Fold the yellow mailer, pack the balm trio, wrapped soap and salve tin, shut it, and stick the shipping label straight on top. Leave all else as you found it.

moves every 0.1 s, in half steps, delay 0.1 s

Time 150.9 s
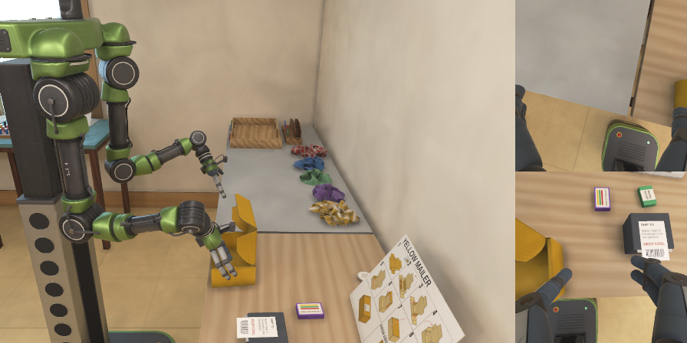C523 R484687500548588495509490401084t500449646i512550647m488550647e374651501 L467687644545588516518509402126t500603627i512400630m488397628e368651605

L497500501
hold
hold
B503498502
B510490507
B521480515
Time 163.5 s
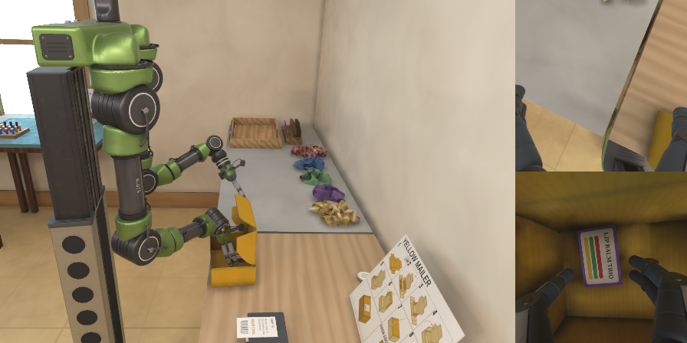C523 R482724568529595514516509402080t500451645i512548647m488550647e422651474 L486687634542588523534509406126t500603627i512400630m488397628e395651579

R499502497502500501500m500507499
hold
Rm500502500
Rm500501500
R497498496m500499500
R495488493m500498501
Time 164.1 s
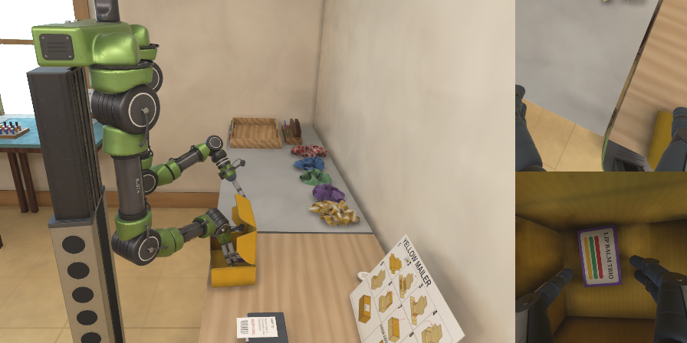C523 R482725568529595514516510402084t500450646i512548647m488555646e422651474 L486687634542588523534509406126t500603627i512400630m488397628e395651579

R481454480m500497501
R466416465m500495501
R448390457m500495500
R439390448
R436414431494502499500
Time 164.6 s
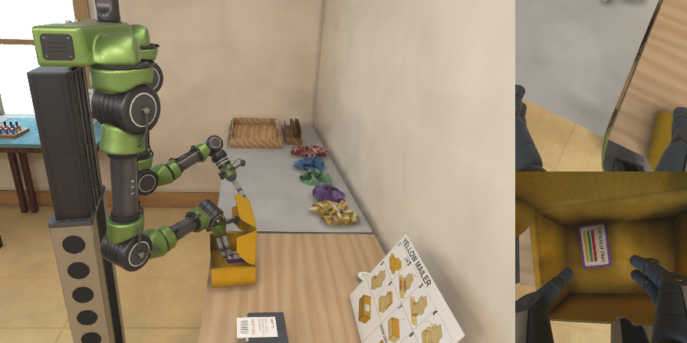C523 R476711563529595515516510402082t500450646i512548647m488550647e417651467 L486687634542588523534509406126t500603627i512400630m488397628e395651579

R436442411489504499500
R440468391486504497500
R449482377486504497500
R471494368487504498500
R496498362
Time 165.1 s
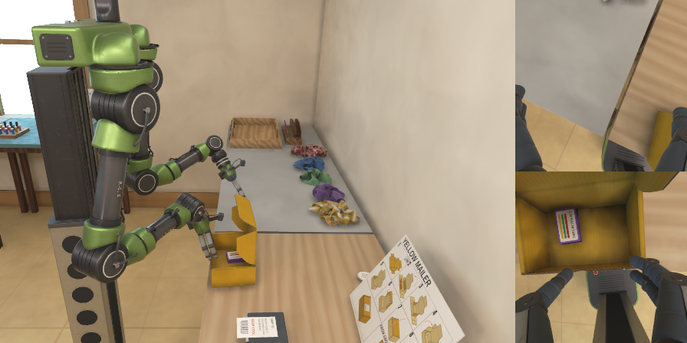C523 R464701542531595507514503401081t500450646i512548647m488549646e407646448 L486687634542588523534509406126t500603627i512400630m488397628e395651579

R512502361496502500500
R519502365
R526502373497502501500
R533502382
R558500399493506501500
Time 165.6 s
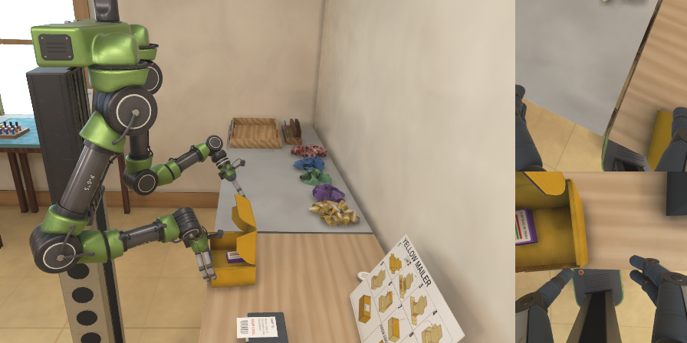C523 R467702514530595504513500401081t500450646i512548647m488549646e382637447 L486687634542588524534509406126t500603627i512400630m488397628e395651579

R589500414487510505500
R615500425483512507500
R627500426484510510500
R628500424488506512500
R625498421493502514500
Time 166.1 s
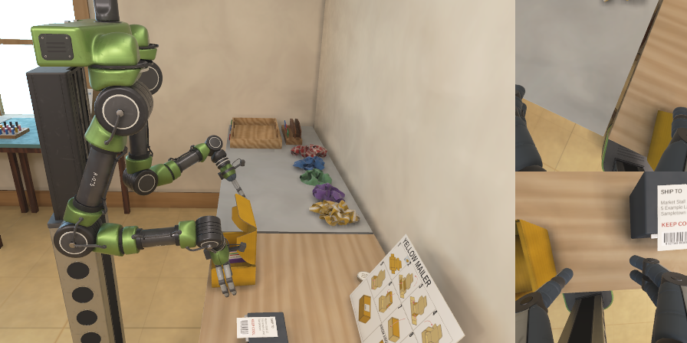C523 R487702496526596495507493401081t500450646i512548647m488549646e385643471 L486687634542588523534509406126t500603627i512400630m488397628e395651579

R621494421499496515500
R619492420504492515500
R619490420506490514500
R622490419509490513500
R620492418512490512500
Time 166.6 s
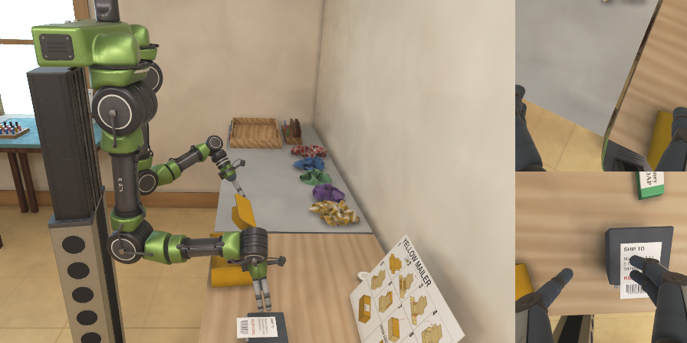C523 R512701480516599497512495401081t500450646i512548647m488549646e417651477 L486687634542588523534509406126t500603627i512400630m488397628e395651579

R618496417511490510500
R614506416509492504500
R610514416504494500500
R606526414500494496500
R601534416496494494500
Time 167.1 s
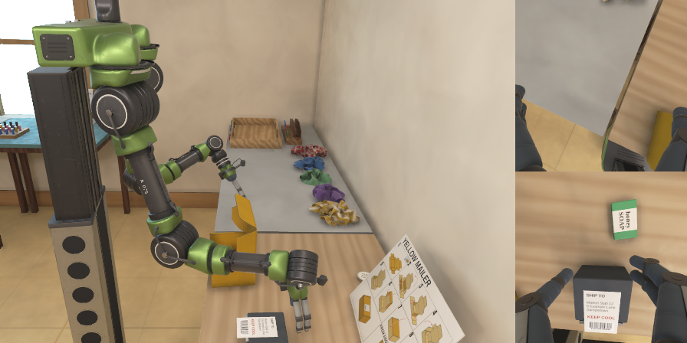C523 R537703463510599505518503402081t500450646i512548647m488549646e449648469 L487687634542588523534509406126t500603627i512400630m488397628e395651579

R573528438
R540516464495498496500
hold
hold
hold
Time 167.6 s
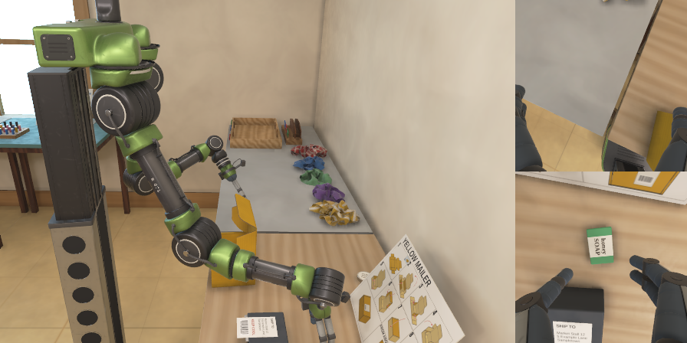C523 R549707452513599503521500402081t500450646i512548647m488549646e464641462 L487687634542588524534509406126t500603627i512400630m488397628e395651579

hold
hold
hold
R499498502
hold
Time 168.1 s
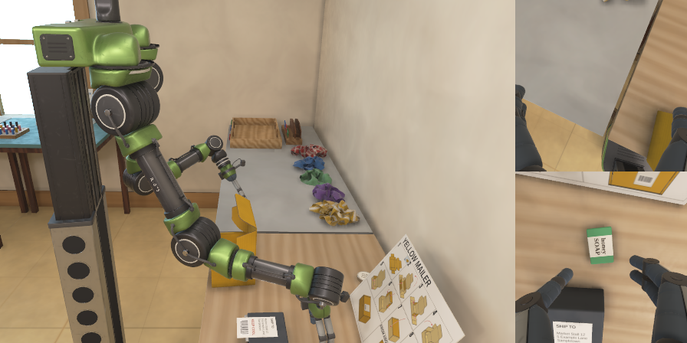C523 R549707452513599503521500402081t500450646i512548647m488549646e464641462 L487687634542588524534509406126t500603627i512400630m488397628e395651579

hold
hold
R505542503t500502500i500498500m500497500
R513584502500502500500t500505500i500496500m500495500
R514606503m500495500
R511594501t500505500i500495500m500495500
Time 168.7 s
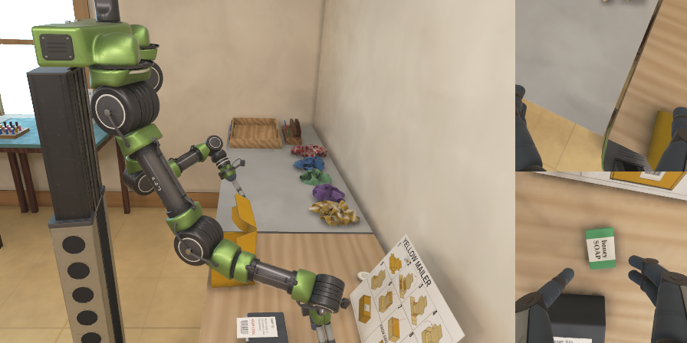C523 R550715453513599503520500402076t500453646i512546647m488546646e466640462 L486687634542588524534509406126t500603627i512400630m488397628e395651579

R504566500t500504500i500495500m500496500
R500538500t500504500i500497500
R497516501t500502500i500498500m500498500
Rt500506500i500496500m500495500
Rt500499500i500499500m500499500
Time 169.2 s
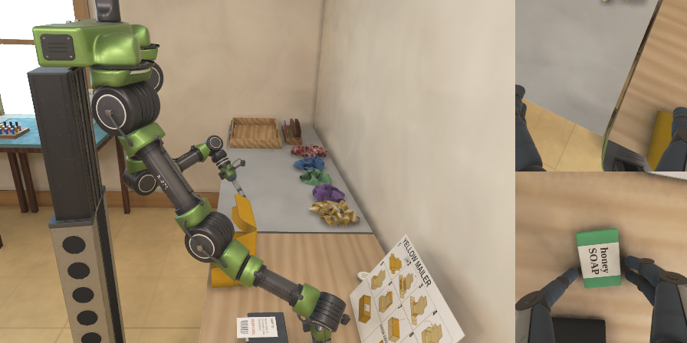C523 R552727453513599503520500402066t500458646i512542647m488542646e473635459 L487687634542588524534509406126t500603627i512400630m488397628e395651579

Rt500499500
hold
hold
Rt500505500i500495500m500495500
hold
Rt500505500i500495500
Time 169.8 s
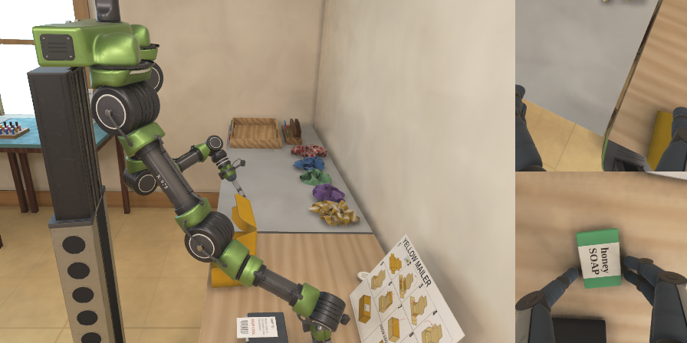C523 R552727453513599502520500402064t500459646i512540647m488540646e473635459 L487687634542588524534509406126t500603627i512400630m488397628e395651579

Rt500505500i500495500m500495500
Rt500505500i500495500m500495500
Rt500505500i500495500m500495500
Rt500501500i500500499m500495500
Rt500503499i500497499m500498500
Rt500510498i500492498m500494499
Rt500516496i500488498m500490498
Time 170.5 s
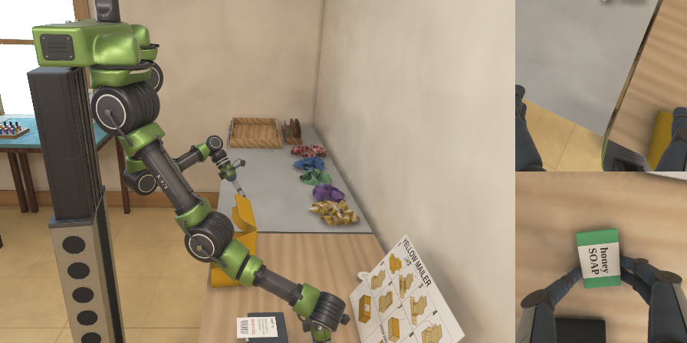C523 R552727453513599502520500402052t500465646i512534647m488534647e473635459 L486687634542588524534509406126t500603627i512400630m488397628e395651579

R499488502t500516496i500487498m500488498
R500466500i500486498m500487498
R498446499
R498434499
R496444500i500486497
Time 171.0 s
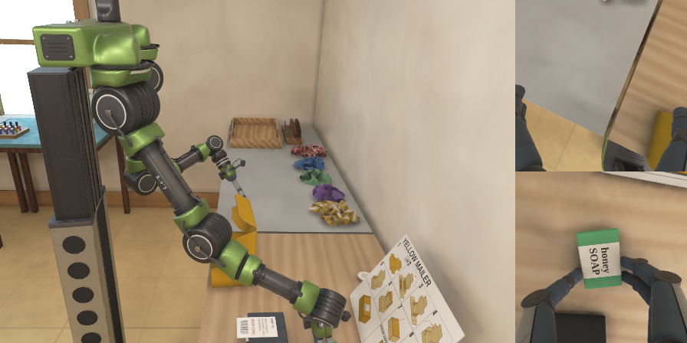C523 R552723453513599503520500402049t500468645i512533647m488534646e471637460 L487687634542588524534509406126t500603627i512400630m488397628e395651579

R497462501
hold
hold
hold
hold
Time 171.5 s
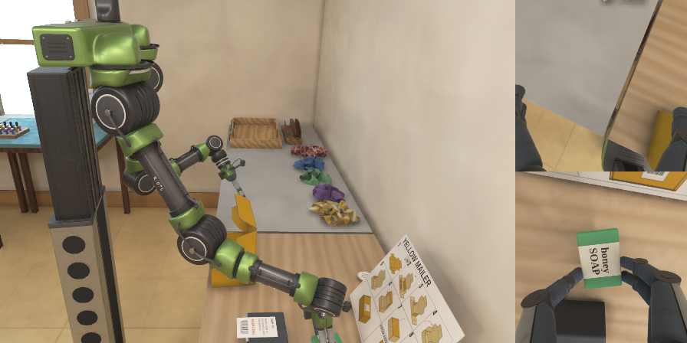C523 R552716453513599503520500402049t500468645i512533647m488534646e468639461 L486687634542588524534509406126t500603627i512400630m488397628e395651579

hold
hold
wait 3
R490462529504496502500
R480426559505494503500
R462406584508494502500
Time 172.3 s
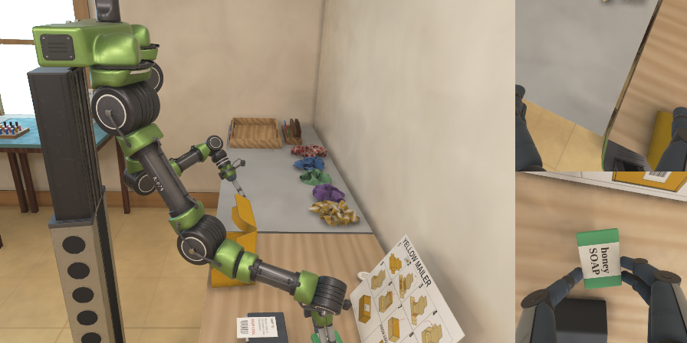C523 R551713455513599504521501402049t500468645i512533647m488534646e468639461 L487687634542588524534509406126t500603627i512400630m488397628e395651579

R442412592507496504500
R419432589505502503500
R399452584503506504500
R382474578500510500500
R373488574496512498500
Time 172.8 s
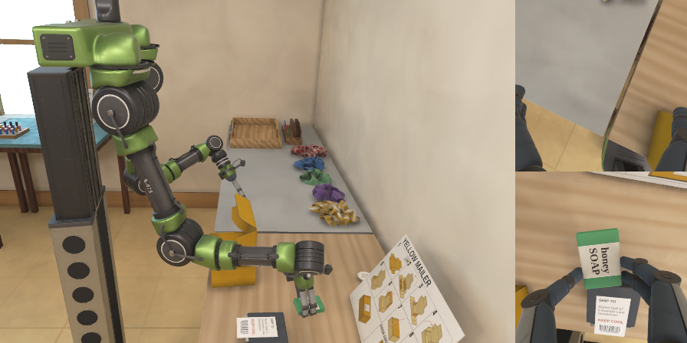C523 R537698473511599507520504402049t500468645i512533647m488534646e452647470 L486687634542588524534509406126t500603627i512400630m488397628e395651579

R368502569494514495500
R367508567491514491500
R368512565489512486500
R368512565488510483500
R368510565492506480500
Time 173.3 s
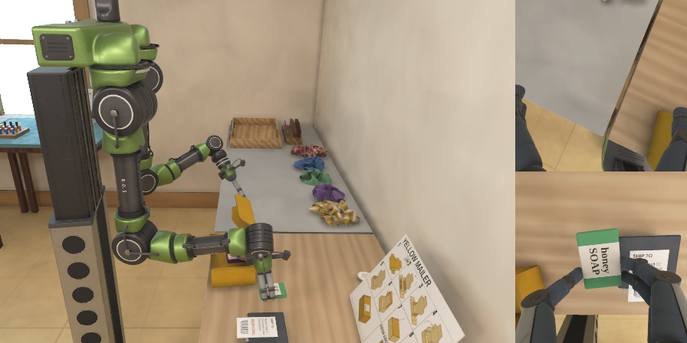C523 R510699488518598499511497401049t500468645i512533647m488534646e420651477 L486687634542588524534509406126t500603627i512400630m488397628e395651579

R367508564494504479500
R366506560501500480500
R366506557506496483500
R365506552511492487500
R370508552513490491500
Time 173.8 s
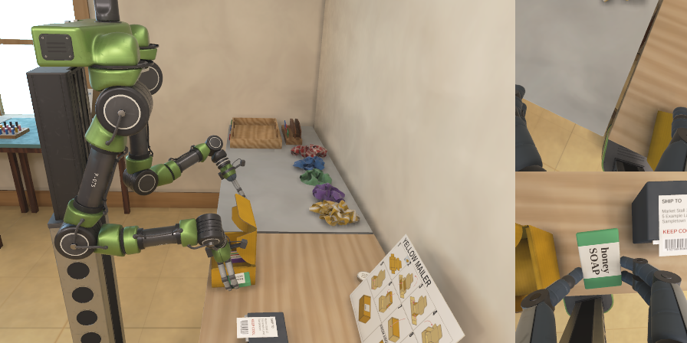C523 R483701501531595497509494401049t500468645i512533647m488534646e386643470 L486687634542588523534509406126t500603627i512400630m488397628e395651579

R401506565512494495500
R437504583508496497500
R464502605
R477500625
R488500634500500500500
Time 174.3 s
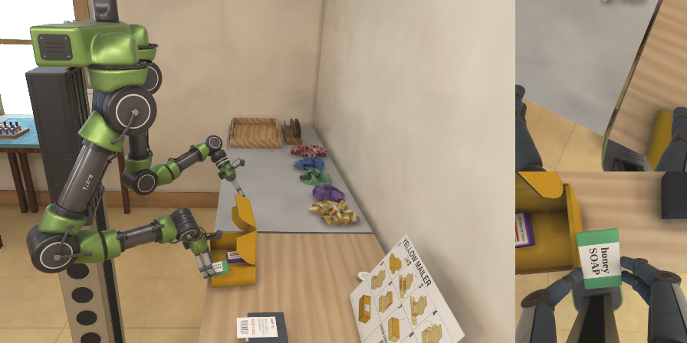C523 R466702517534594503513499401049t500468645i512533647m488534646e381636446 L486687634542588524534509406126t500603627i512400630m488397628e395651579

R505500636496502498500
R530512621490504497500
R558530600486506497500
R579556572487506498500
R583582545
